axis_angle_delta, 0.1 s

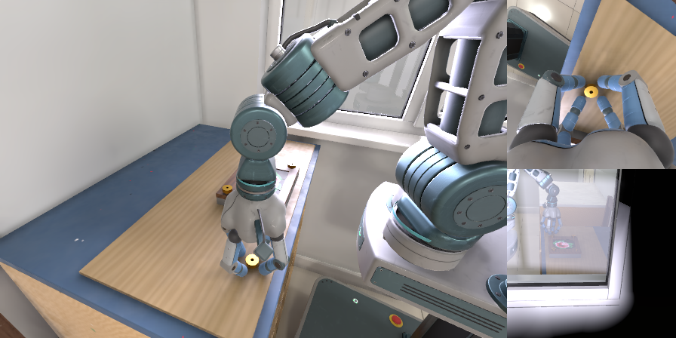R 347 289 27, 0 0 -100, 99 -17 0, 37, tips 0 -28 157, 28 0 157, 0 28 157, -28 0 158. Base. Camera 216 545 393, 40 -76 -51, -87 -49 4

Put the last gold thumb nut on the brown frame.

position: 0.0 0.0 0.0; gripper: 3.0; thumb: 0.0 0.5 0.0; index: -0.5 0.0 0.0; middle: 0.0 -0.5 0.0; ring: 0.5 0.0 0.0
